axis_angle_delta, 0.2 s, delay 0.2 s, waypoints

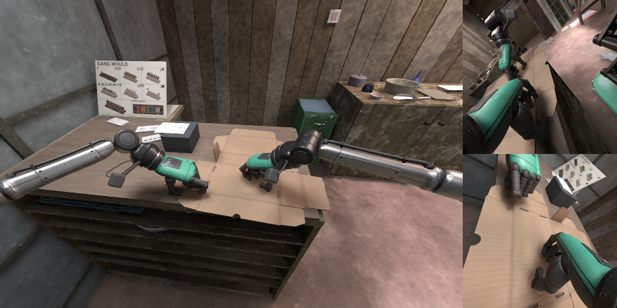R 506 -26 8, 1 0 -100, 60 80 1, 17, tips 14 24 104, 17 69 105, 6 43 74, -10 40 65, -21 39 59. L 446 165 13, 1 -13 -99, -7 99 -13, 30, tips 15 -16 107, 16 -77 108, 6 -43 74, -10 -40 66, -21 -39 60. Base. Head 6 32. Camera 143 9 422, 77 8 -63, 10 -100 -1

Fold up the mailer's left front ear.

right position: 0.0 -0.1 -1.7; rotation: -0.69 0.70 -0.18 0.4; gripper: 2.1; thumb: 0.3 -0.2 0.2; index: -0.1 0.2 0.3; middle: 0.0 0.0 0.0; little: 0.0 0.0 0.0
left position: 0.0 -1.3 2.1; rotation: -0.71 0.21 0.67 0.6; gripper: 1.7; thumb: 0.1 -0.1 0.0; index: 0.0 0.0 0.0; middle: 0.0 0.0 0.0; ring: 0.0 0.0 -0.1; little: 0.0 0.0 0.0
base: 0.0 0.0 -0.1
head: -0.1 0.0
